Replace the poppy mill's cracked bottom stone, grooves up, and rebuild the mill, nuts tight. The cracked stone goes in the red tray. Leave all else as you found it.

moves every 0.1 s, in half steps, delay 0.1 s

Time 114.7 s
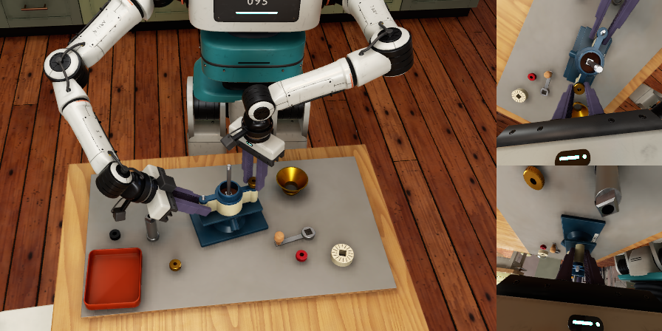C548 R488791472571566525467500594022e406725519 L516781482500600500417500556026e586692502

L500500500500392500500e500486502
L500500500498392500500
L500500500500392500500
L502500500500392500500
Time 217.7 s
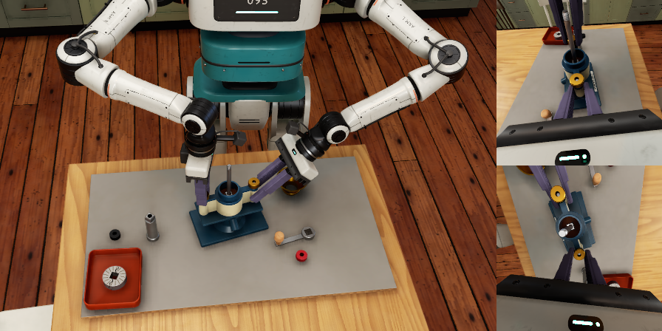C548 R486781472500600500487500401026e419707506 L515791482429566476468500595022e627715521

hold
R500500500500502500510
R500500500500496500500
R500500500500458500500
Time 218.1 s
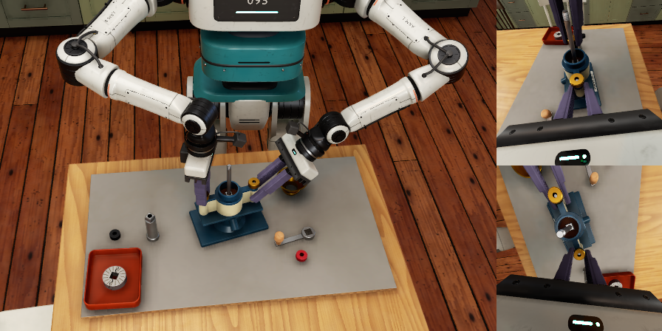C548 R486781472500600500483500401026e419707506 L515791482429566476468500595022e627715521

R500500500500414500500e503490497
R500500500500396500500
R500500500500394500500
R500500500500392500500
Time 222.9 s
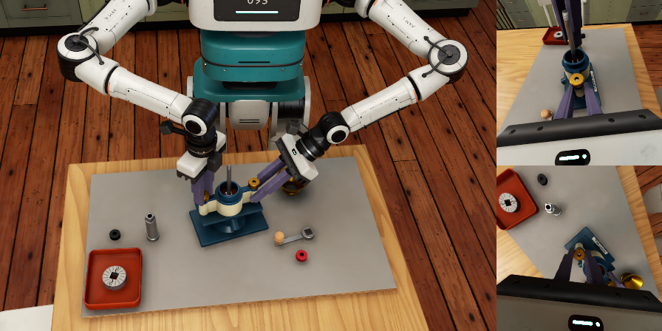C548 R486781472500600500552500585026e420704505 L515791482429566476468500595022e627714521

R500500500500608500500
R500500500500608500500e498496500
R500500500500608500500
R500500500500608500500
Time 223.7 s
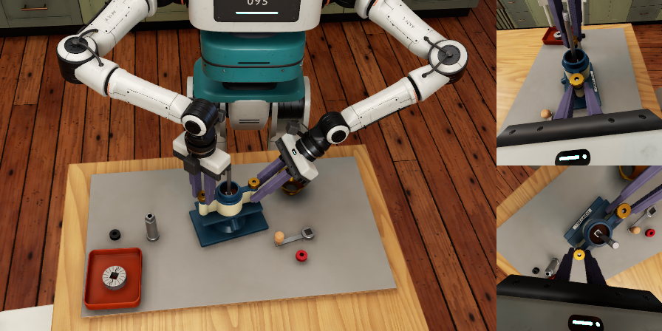C548 R486781472500600500575500433026e419705505 L515791482429566476468500595022e627715521

R500500500500608500500
R500500500500608500500
R500500500500600500500e500498500
R500500500500562500500
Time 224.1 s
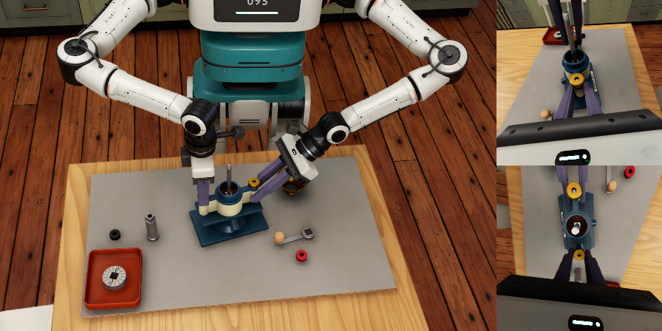C548 R486781472500600500502500400026e419707506 L515791482429566476468500595022e627715521

R500500500500522500500
hold
hold
R500500500500502500510
R500500500500496500500
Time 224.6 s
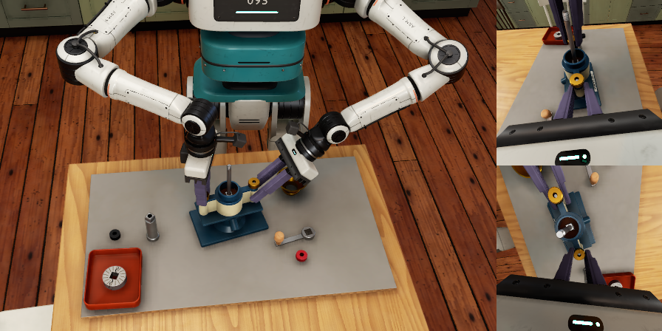C548 R486781472500600500483500401026e419706506 L515791482429566476468500595022e627715521

R500500500500456500500
R500500500500414500500
R500500500500396500500
R500500500500394500500
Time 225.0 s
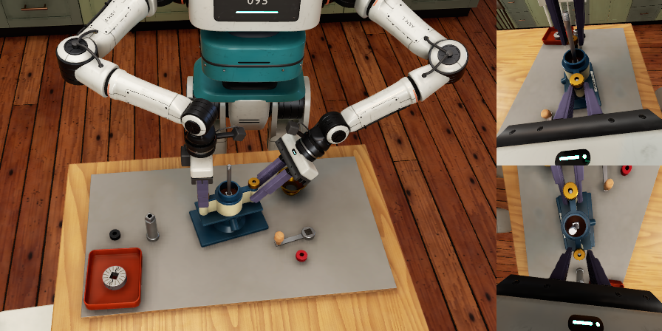C548 R486781472500600500516500401036e419706506 L515791482429566476468500595022e627715521

R500500500500394500500
R500502500500392500500
R500502498500392500500e503488497
R500500498500392500500
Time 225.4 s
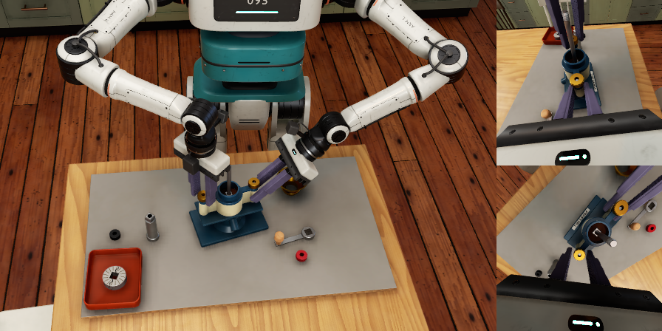C548 R486782472500600500583500445036e419706506 L515791482429566476468500595022e627715521

R502498500500392500500
R500500502500392500500
R500500500500394500500
R500500500500394500500
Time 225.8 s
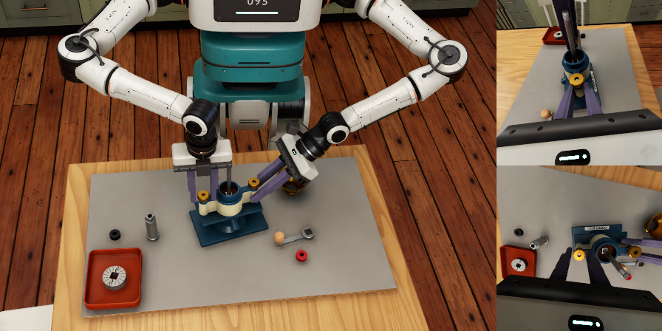C548 R486782472499600500597501524036e420704505 L515791482429566476468500595022e627715521

R500500500500392500500
R500500500500392500500
R500500498502392500500
R500500498502392500500
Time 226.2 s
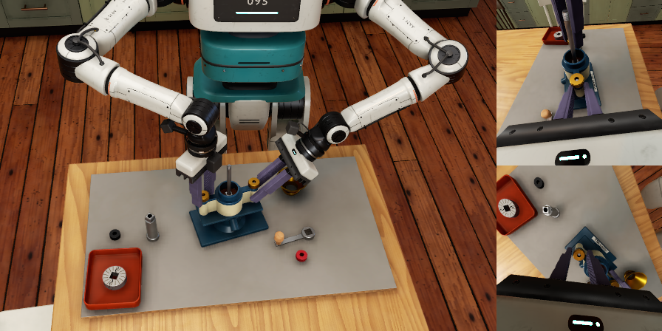C548 R486782472499600500557501582036e420704505 L515791482429566476468500595022e627715521

R500500500500394500500e498490500
R500500502500394500500
R500500500500392500500
R500500500500392500500
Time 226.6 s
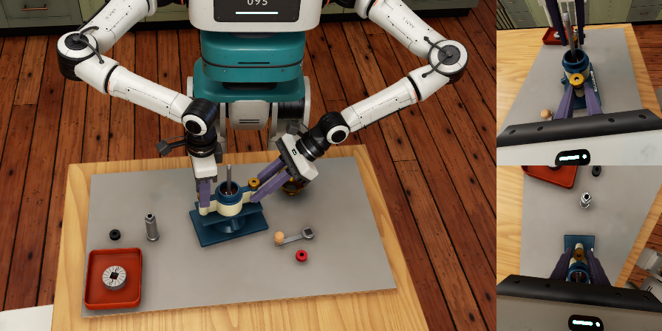C548 R486781472500600500469500595036e420703505 L515791482429566476468500595022e627715521

R500500500500392500500
R500500498502394500500
R500500498502394500500
R502500500500392500500
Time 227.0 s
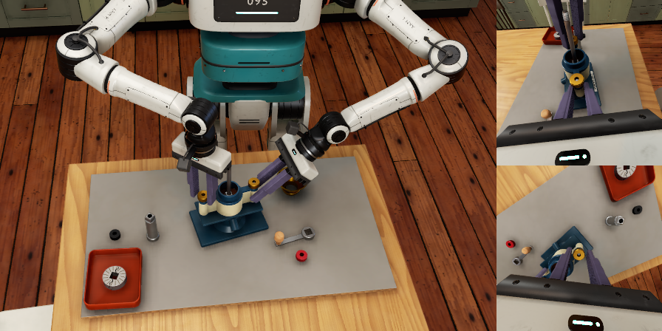C548 R486781472500600500409500542036e419703505 L515791482429566476468500595022e627715521

R500502502500392500500e505492497
R500502500500392500500
R500498500500392500500
R500498500500400500464
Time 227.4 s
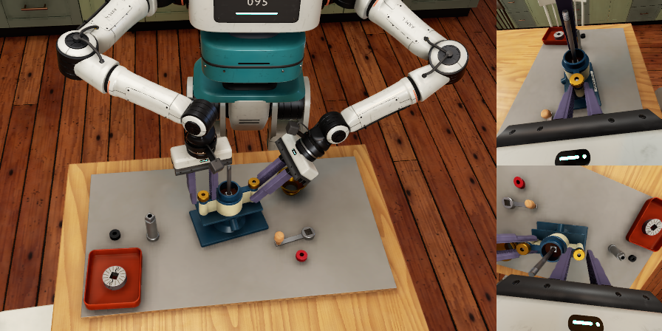C548 R486782472500600500408500461036e420702505 L515791482429566476468500595022e627715521

R500500500500434500500
R500500500498472500500
R500500500498492500500
R500500500500506500500
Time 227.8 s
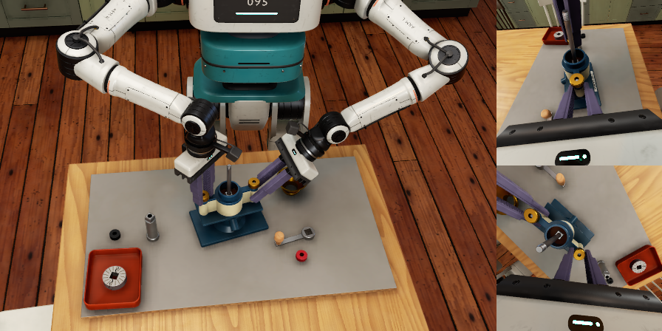C548 R486781472500600500439500421027e420702505 L515791482429566476468500595022e627715521

R500500500500546500500
R500500500498588500500
R500500500500604502500
R500500500500606502500e500496500
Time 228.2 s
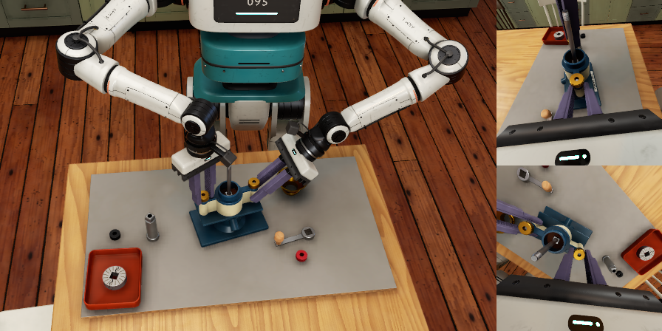C548 R486781472500600500416500446026e419703505 L515791482429566476468500595022e627715521

R500500500500608500500
R500500500500608502500
R500500500500608502500
R500500500500608502500
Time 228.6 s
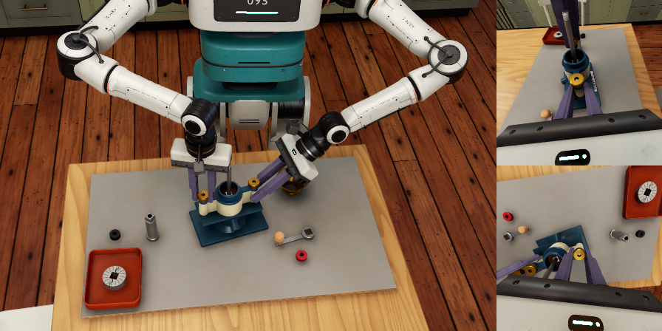C548 R486782472500600500403500525026e420703505 L515791482429566476468500595022e627715521

R500500500500608502500
R500500500500608502500e500498500
R498500500500608500500
R498500500500608500500
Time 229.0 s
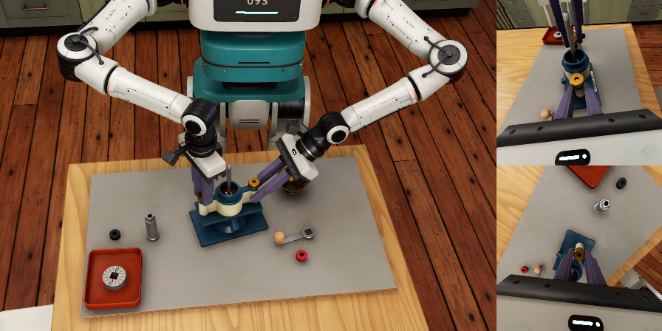C548 R486782472500600500453500588026e420703505 L515791482429566476468500595022e627715521

R498500500500608500500
R500500500500608500500e500500500
R500500500500610500500
R498500500500610500500
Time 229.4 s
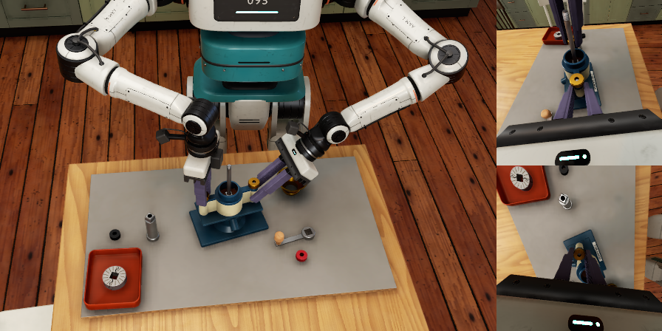C548 R486782472500600500532500595026e420704505 L515791482429566476468500595022e627714521

R498500500500610500500
R498500500500612500500e498496500
R500500500500614500500
R500500500500616500500
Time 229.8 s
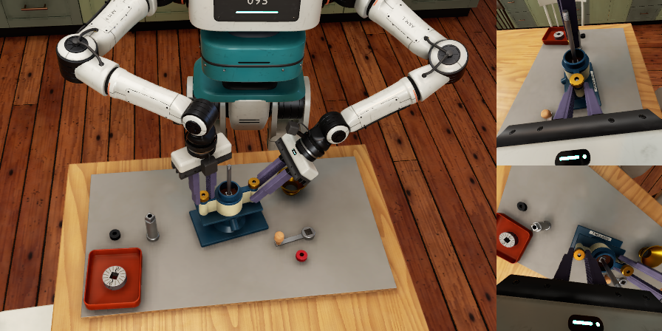C548 R486782472500600500591500542027e419704505 L515791482429566476468500595022e627714521

R500500498500614500500
R500500500500616500500
R500500500500616502500
R500500498500614500500
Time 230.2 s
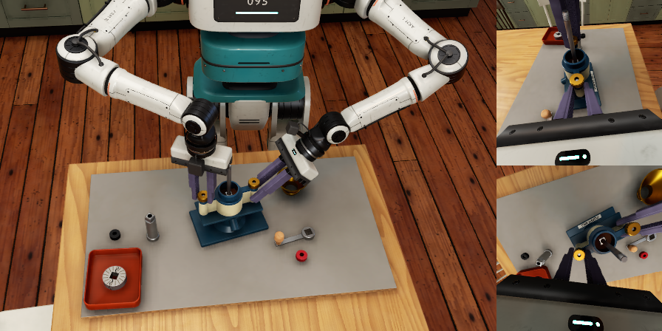C548 R486782472500600500592500461027e419705506 L515791482429566476468500595022e627714521

R500500498500616500500
R498500499500614500500
R500500498500616500500e500498500
R500500500500608500500
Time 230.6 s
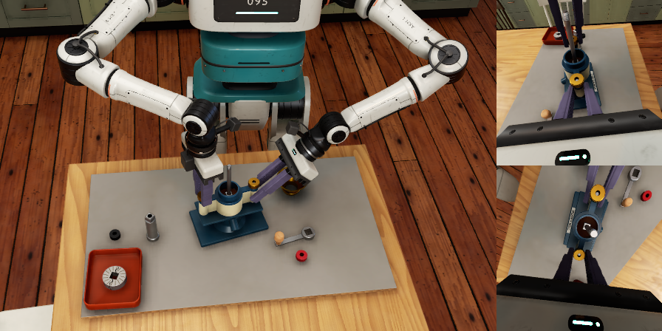C548 R486782472500600500535500406027e419707506 L515791481429566476468500595023e627714521

R500500500500568500500
hold
hold
hold
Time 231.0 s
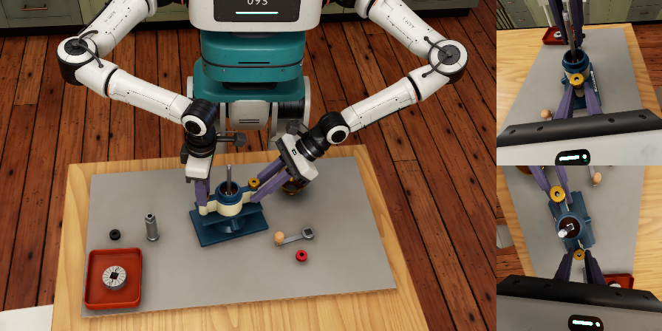C548 R486782472500600500486500401027e419706506 L515791481429566476468500595022e627714521

R500500500500506500514 L500500500500498502514
hold
hold
hold
hold
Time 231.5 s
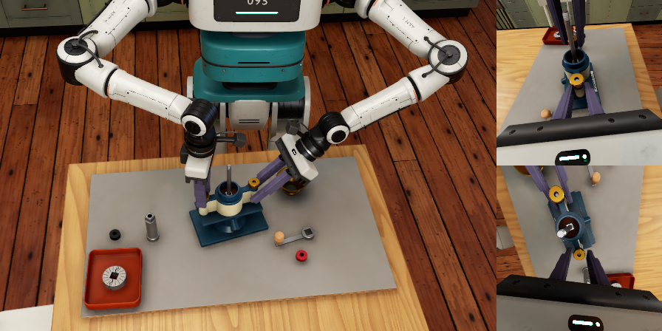C548 R486782472500600500485500401041e419706506 L515791481429566476468500595036e627715521

hold
R500494500 L504496501
R500482500 L511490504
R502462500 L523478509
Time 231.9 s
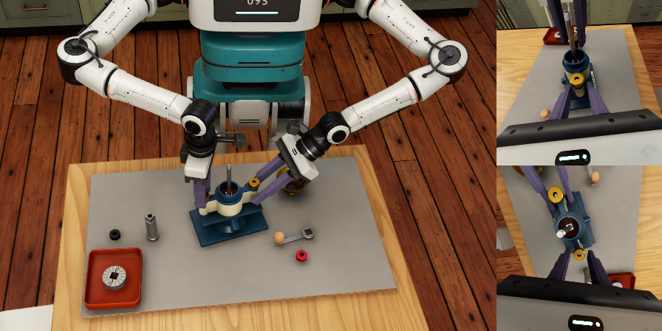C548 R486781472500600500484500401041e419706506 L515791482429566475467500594037e627715522

R502442500 L536466514500500498500
R498440500500494500491 L543468519503500493540e530452522
R496456499500484500500 L545482525507500484540e522452515
R491478498500466502500 L542502531511500469540e501460498
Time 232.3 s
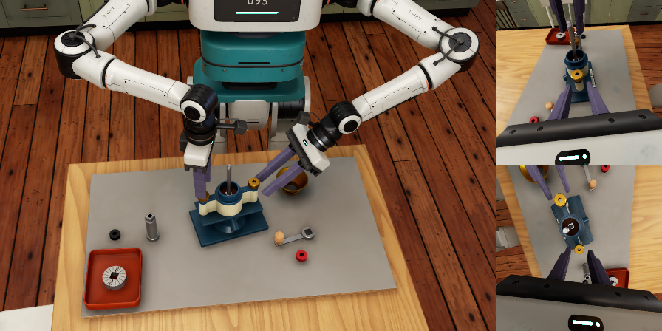C548 R486770472500600500485500401041e419701506 L523785484430567475467500594037e633708526

R487492497500446502500 L542522541518500453540e477462472
R483500496500430500500 L544536547521500442540e451460450
R478502495500422500500 L549542552524500435540e427460435
R476502493500416500500 L551536550522500437527e420464437
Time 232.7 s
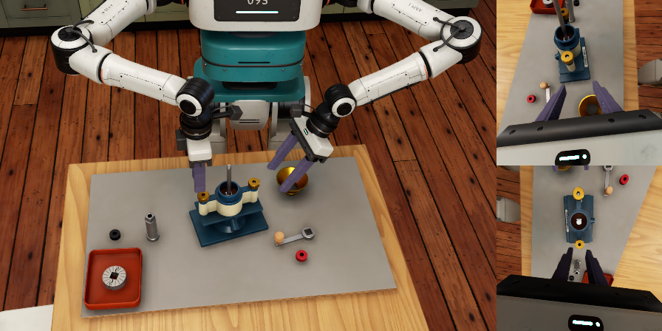C548 R483767471500600500524500403032e417700507 L532788493456588484466500594076e629699521

R478502495500414500500 L542526541518500446500e422476446
R478504495500414500500 L530518532514500462500e436488462
R478510495500414500500 L519512520509500475500
R478512495500416500500 L511508510505500487500
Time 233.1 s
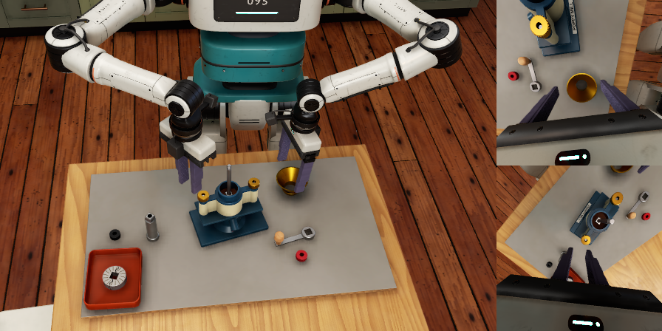C548 R478768470500600500578500437032e414700509 L542794502494600497466500594103e613694510

R478512495500416500500
R478514495500414500500
R478516495500414500500
R478516495500414500500e491500506
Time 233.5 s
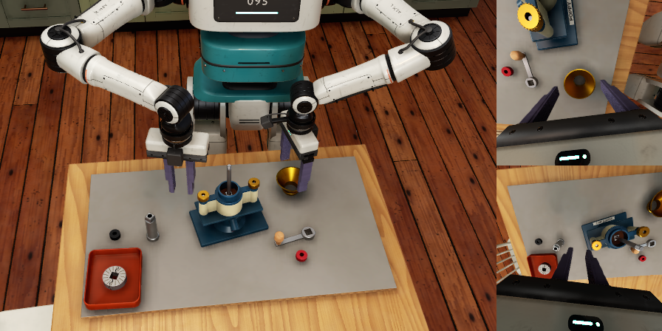C548 R474770469500600500599500489032e411702511 L543795504500600500466500594103e610694509

R478516495500414500500e488498509
R478516495500414500500
R478518495500416500500
R478516495500416500500
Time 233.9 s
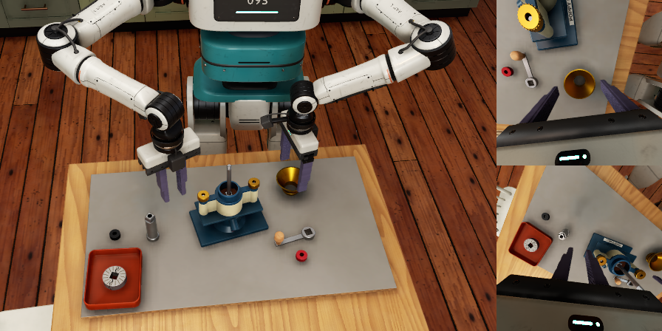C548 R468775468500600500580500559032e408703513 L543795504500600500466500594103e610693509

R478516495500414500500
R478516495500414500500
R478516495500414500500
R478516495500414500500
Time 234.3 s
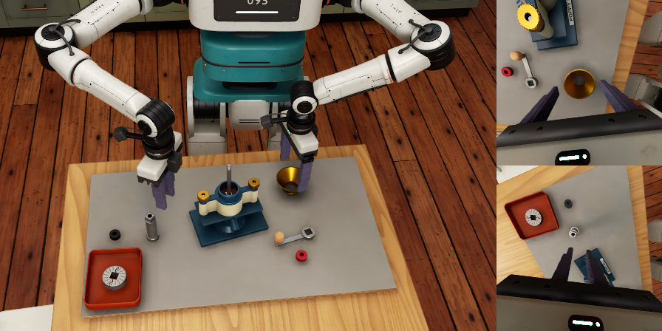C548 R463778467500600500528500596032e406704514 L543795504499600500466500594103e610694509

R478516495500414500500
R478516495500414500500e493500506
R478516495500414500500e493498506
R480514494500420500500e493498506
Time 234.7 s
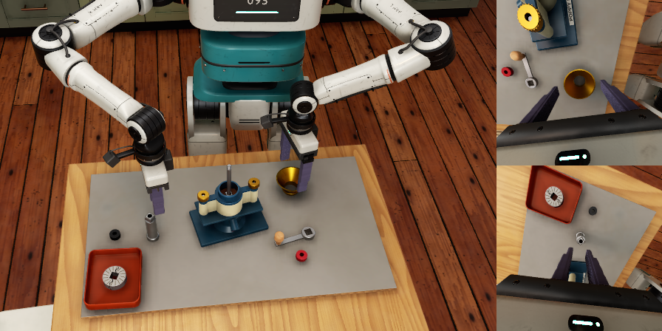C548 R459781466500600500471500596032e404705516 L543795504499600500466500594103e610694509

R483512496500428500500
R487510497500442500500
R491506498500462500500
R494504499500480500500
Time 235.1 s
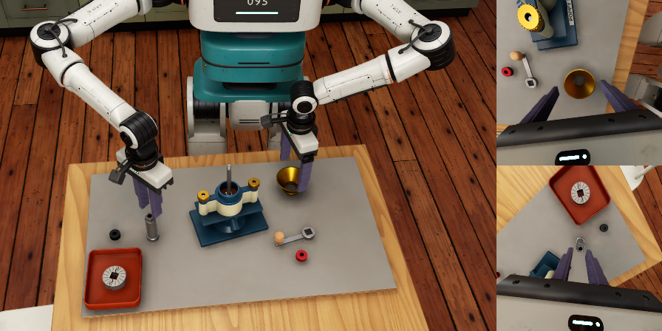C548 R455785464500600500420500560032e403705517 L543795504500600500466500594103e610694509

R498502500500492500500
hold
hold
hold
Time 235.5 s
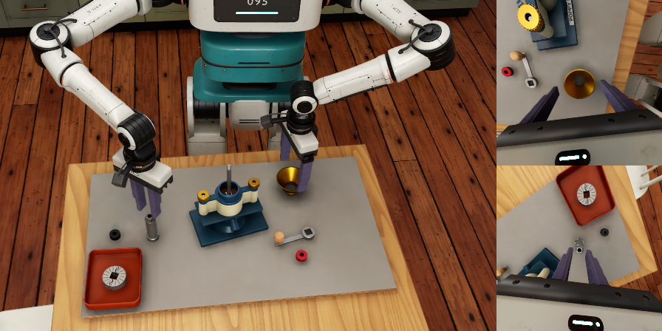C548 R454785464500600500415500552032e402705518 L543795504499600500466500594103e610694509

R500506500 L500510502
R500514500 L500522502501500498500
R500524500 L500534500
R500530500 L500540500500500500500
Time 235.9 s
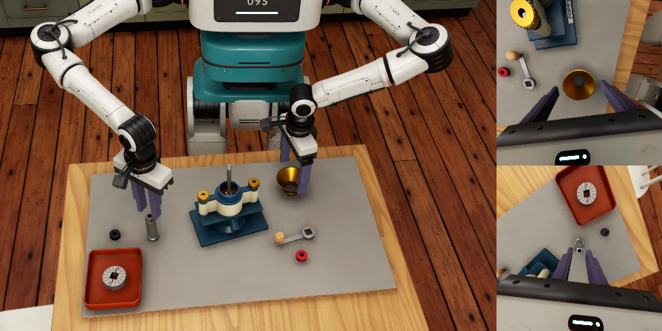C548 R454787464500600500415500552032e403706517 L543799504501600500466500594103e609695508

R500524498498500500500 L500534500
R498516499 L500522500
L500510500
R500502500
